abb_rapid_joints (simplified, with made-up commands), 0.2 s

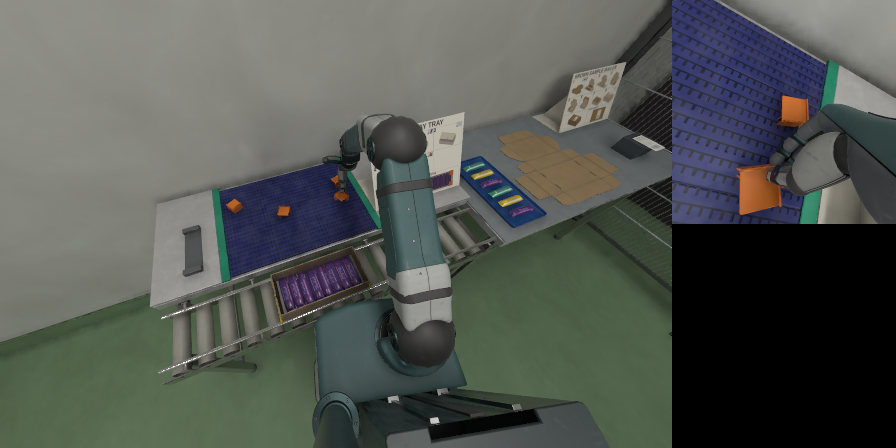R joints -4 47 84 37 11, 643 61 919, -42 8 -90, 90 -9 -42, 0, tips 16 40 124, 21 56 125, 5 50 125. Torso joints 668. Base. Head -7 56. Camera 11 164 1607, 56 -7 -83, -12 -99 0
MoveAbsJ [-3.9,46.7,83.8,37.4,10.7], v10, fine, tool0;
g_MoveTo 0.0;
Set_thumb [16.0,39.7,124.2];
Set_index [21.0,55.8,124.8];
Set_middle [4.6,50.2,125.2];
Set_torso [667.6];
Set_base [0.0,0.0,0.0];
Set_head [-6.9,55.9];

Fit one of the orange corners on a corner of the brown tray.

MoveAbsJ [-3.8,39.5,93.0,36.4,14.3], v300, fine, tool0;
Set_thumb [15.0,45.8,122.2];
Set_index [20.3,52.6,123.8];
Set_middle [4.8,46.3,123.1];
